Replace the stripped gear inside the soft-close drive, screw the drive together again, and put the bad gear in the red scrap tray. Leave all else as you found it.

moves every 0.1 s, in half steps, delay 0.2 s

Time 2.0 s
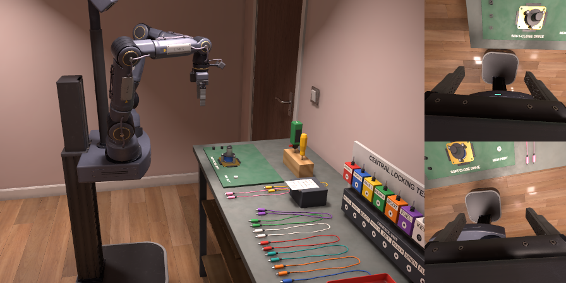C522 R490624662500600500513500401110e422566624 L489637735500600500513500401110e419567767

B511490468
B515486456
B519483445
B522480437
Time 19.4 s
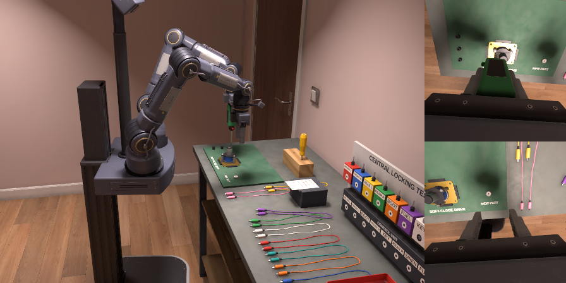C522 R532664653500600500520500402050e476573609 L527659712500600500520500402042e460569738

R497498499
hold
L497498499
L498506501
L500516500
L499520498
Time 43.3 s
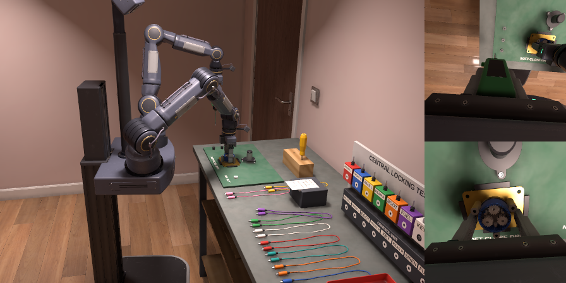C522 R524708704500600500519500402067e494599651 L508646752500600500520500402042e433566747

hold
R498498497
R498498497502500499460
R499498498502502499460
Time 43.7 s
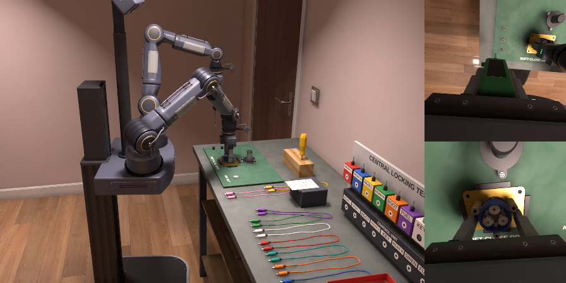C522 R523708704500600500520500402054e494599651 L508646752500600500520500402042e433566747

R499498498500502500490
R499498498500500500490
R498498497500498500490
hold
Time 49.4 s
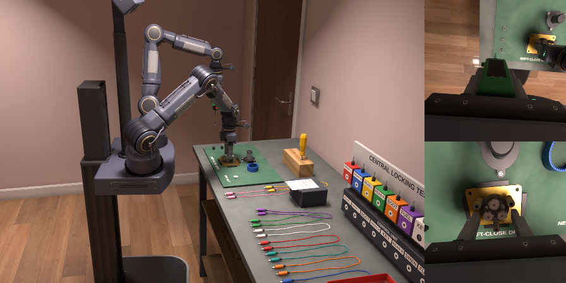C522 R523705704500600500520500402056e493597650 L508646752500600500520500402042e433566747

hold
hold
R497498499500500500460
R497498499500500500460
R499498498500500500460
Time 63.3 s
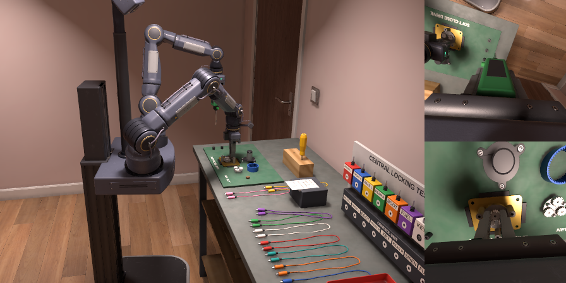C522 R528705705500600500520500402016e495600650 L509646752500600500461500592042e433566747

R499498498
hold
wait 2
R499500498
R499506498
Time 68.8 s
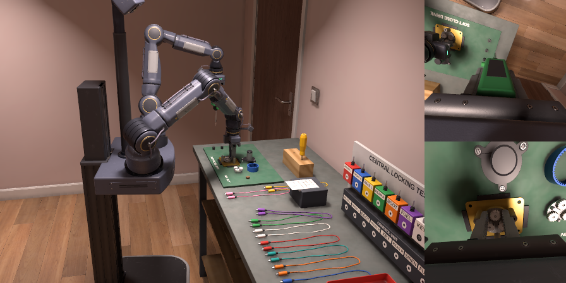C522 R528708705500600500520500402023e496601651 L509646752500600500461500592042e433566747

hold
R496488498
R496478498
R497464499
R498458494500500500536
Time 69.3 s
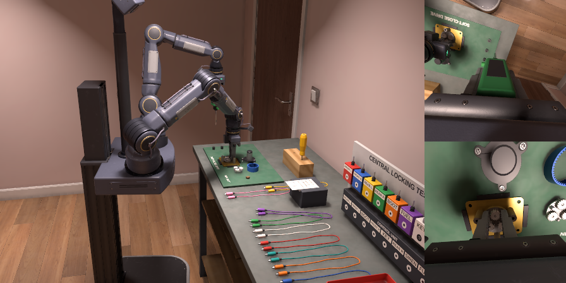C522 R528707704500600500520500402020e496601651 L509646752500600500461500592042e433566747

R502458470
R507468441
R511490414
R511512402
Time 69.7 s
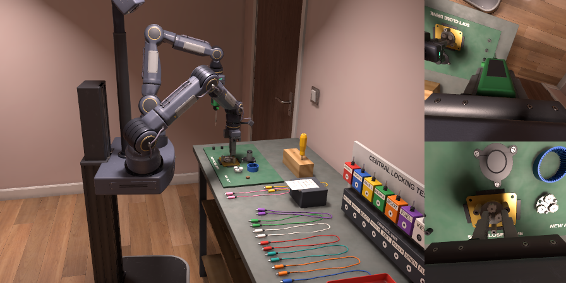C522 R528700701500600500520500402029e494596648 L509646752500600500461500592042e433566747

R509524404
R508522416
R506516436
R503510457
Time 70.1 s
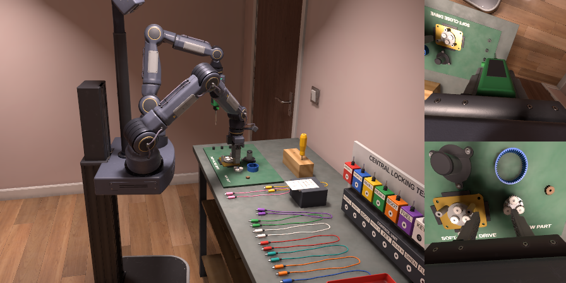C522 R531702681500600500520500402056e495592634 L509646752500600500461500592042e433566747

R500504478
hold
hold
hold
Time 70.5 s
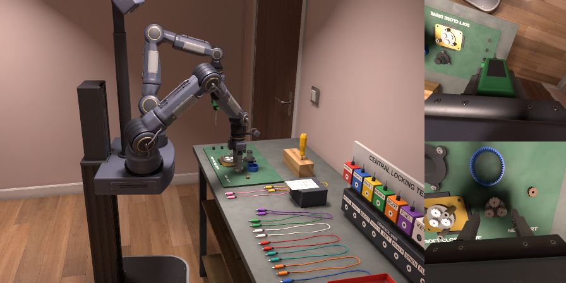C522 R532704675500600500520500402056e496591631 L509646752500600500461500592042e433566747

R499508498
R499516498500498500500
R499524498
R499524498
R499518498
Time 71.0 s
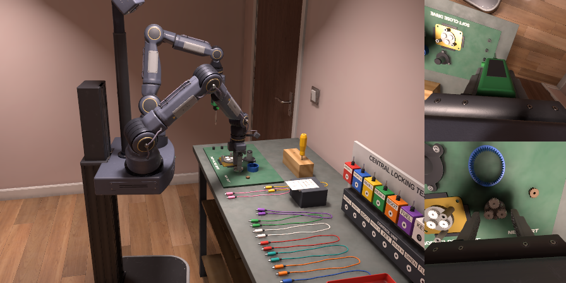C522 R532707675500600500521500402056e497593632 L509646752500600500461500592042e433566747

hold
hold
R496496498500500500460
R496498498500500500460
R497498499500500500460
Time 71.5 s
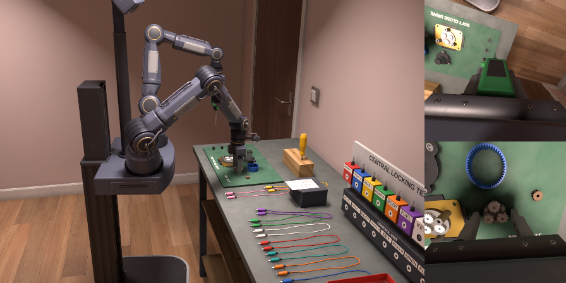C522 R532709675500600500521500402056e498594633 L509646752500600500461500592042e433566747

hold
R499498498500500500460
R499498498500500500460
R499498498500500500460
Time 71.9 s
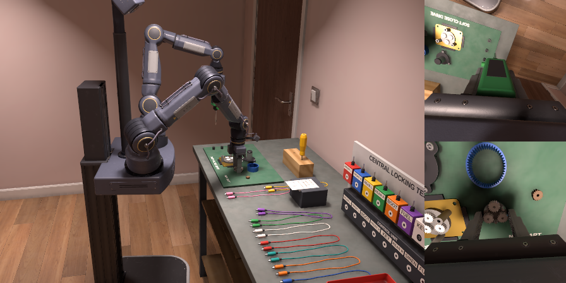C522 R532709675500600500520500402042e498594633 L509646752500600500461500592042e433566747

R499498498502500499460
hold
hold
hold
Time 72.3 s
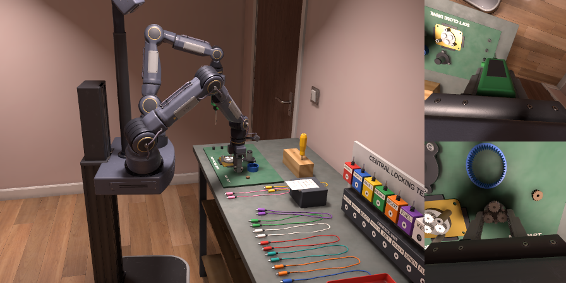C522 R532709675500600500521500402042e498594633 L509646752500600500461500592042e433566747

hold
R498492497
R497480499
R496458505
R493440514
R486436540
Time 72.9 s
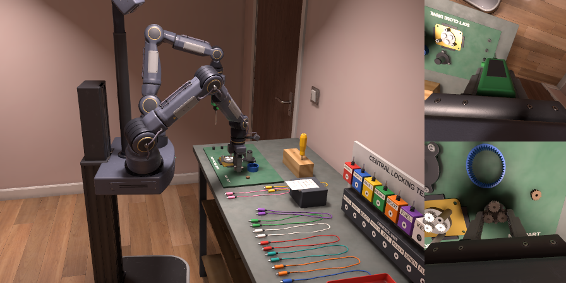C522 R532708675500600500520500402042e497593632 L509646752500600500461500592042e433566747

R476448566e485490529
R471468588e489504550
R469488596500502500500e493516562
R471504588e496524564
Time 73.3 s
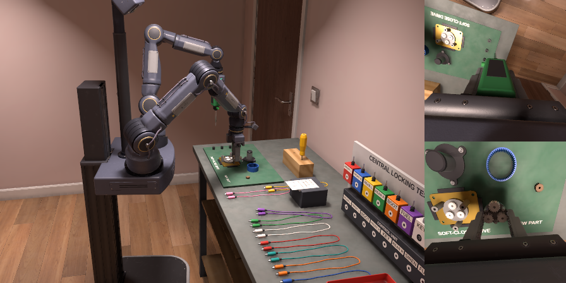C522 R529695685500600500520500402042e492589636 L509646752500600500461500592042e433566747

R476512573e498524556
R484522546e503522538
R491528520
R498522501
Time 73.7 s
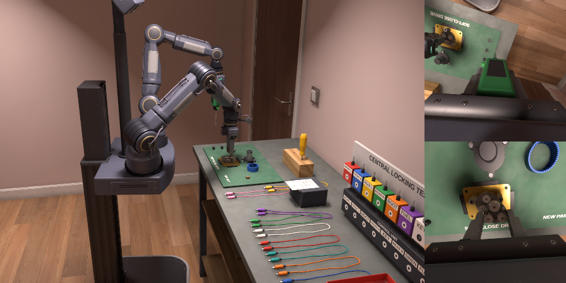C522 R524697702500600500520500402042e491593648 L509646752500600500461500592042e433566747

R499514496
hold
hold
hold
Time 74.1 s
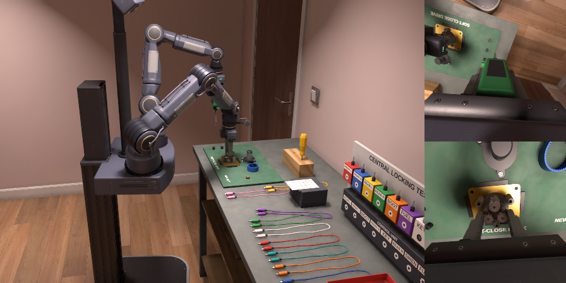C522 R524701704500600500520500402042e492595649 L509646752500600500461500592042e433566747

hold
R497502499
R496508498
R498512497
R498512497
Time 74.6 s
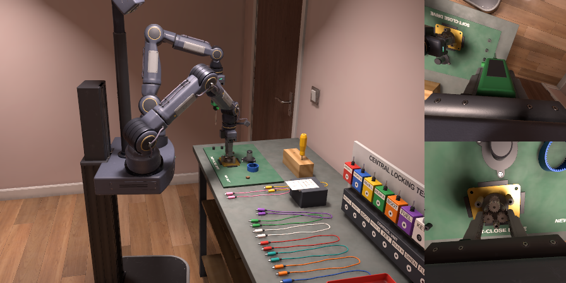C522 R524702704500600500520500402042e493596649 L509646752500600500461500592042e433566747

R499510498
R497510499
R497510499
R496508498
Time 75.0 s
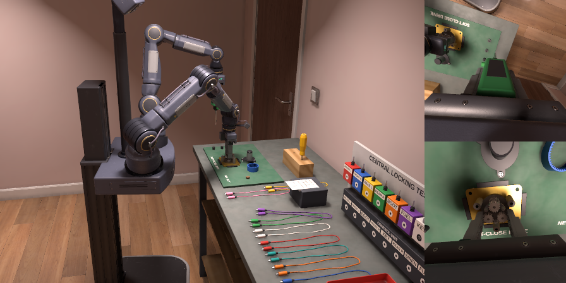C522 R524704704500600500520500402042e493597650 L509646752500600500461500592042e433566747

R498504497500500500514
hold
R499500498
hold
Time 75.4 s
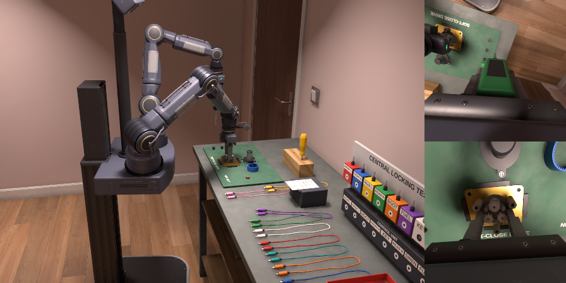C522 R523706704500600500520500402042e493597650 L509646752500600500461500592042e433566747

hold
hold
R498478497
R501458494500500500512
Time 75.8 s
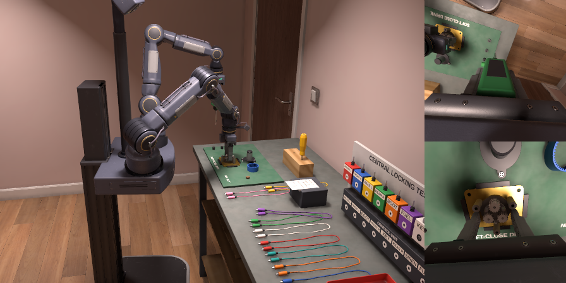C522 R523706704500600500520500402056e494598651 L509646752500600500461500592042e433566747

R515450483
R531458468
R552480452
R563504442
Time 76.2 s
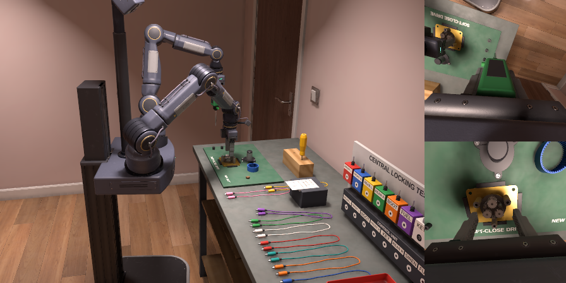C522 R527698701500600500520500402068e493594646 L508646752500600500461500592042e433566747

R570518435
R568518436
R562514441
R553512449
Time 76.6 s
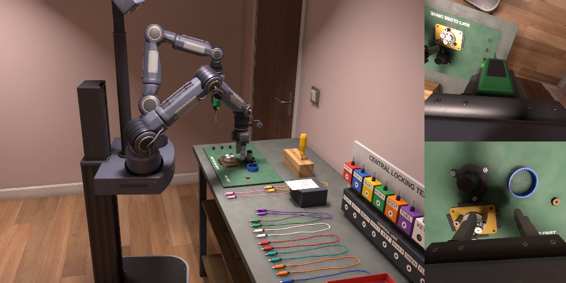C522 R539700690500600500520500402068e497596641 L509646752500600500461500592042e433566747

R539510461
R524506475
R512502485
hold
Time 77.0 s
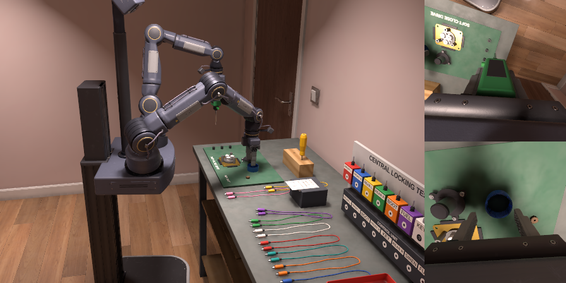C522 R549703681500600500520500402068e502601635 L509646752500600500461500592042e433566747

hold
hold
R499506498
R499516498
R499530498
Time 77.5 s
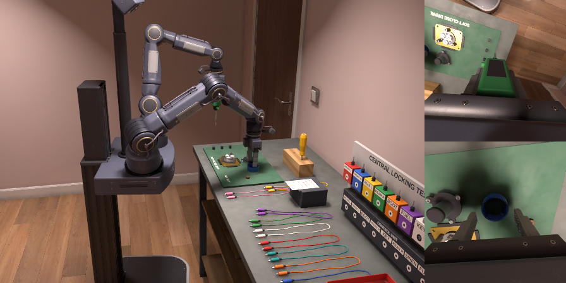C522 R550703680500600500520500402068e502601635 L509646752500600500461500592042e433566747

R497536499
R496532498
R498520497
R499510498
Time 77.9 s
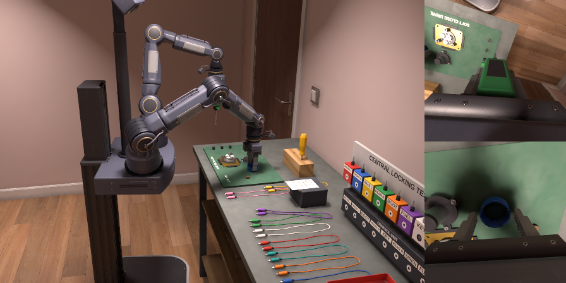C522 R550710680500600500520500402068e504605636 L509646752500600500461500592042e433566747

hold
hold
R499496498500500500460
R498498497500500500460
R498498497500500500460
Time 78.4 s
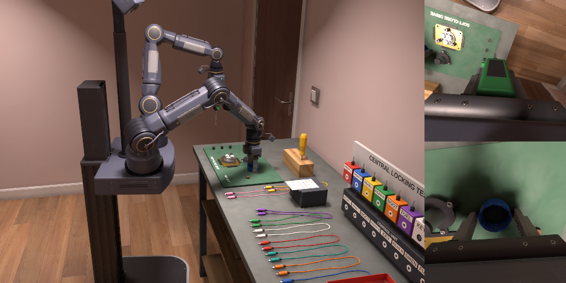C522 R550711680500600500520500402068e504606636 L509646752500600500461500592042e433566747

hold
R499498498500500500460
R497498499500500500460
R497498499500500500490
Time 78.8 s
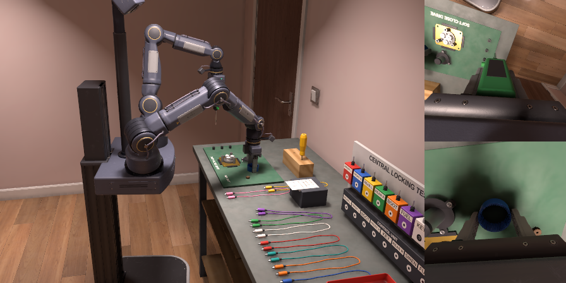C522 R550711680500600500520500402054e504606636 L509646752500600500461500592042e433566747

R497498499502500499490
R499498498502500499490
hold
hold
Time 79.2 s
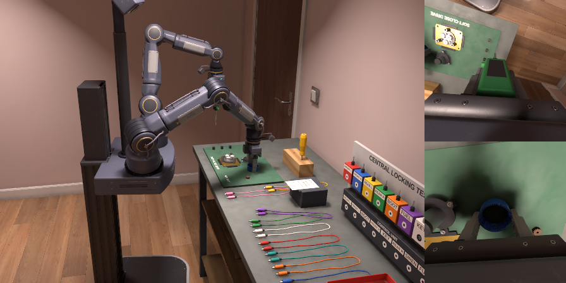C522 R550711680500600500520500402053e504606636 L509646752500600500461500592042e433566747

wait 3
R498490497
R497480499
R492456503
R482436512
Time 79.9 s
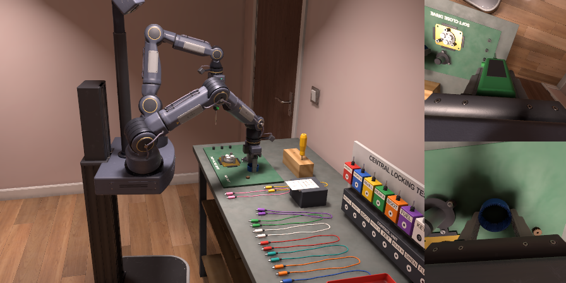C522 R550710680500600500520500402053e504605636 L509646752500600500461500592042e433566747

R460432533e473460506
R437448553e470464520
R422470567e468472535
R415488572e469480544
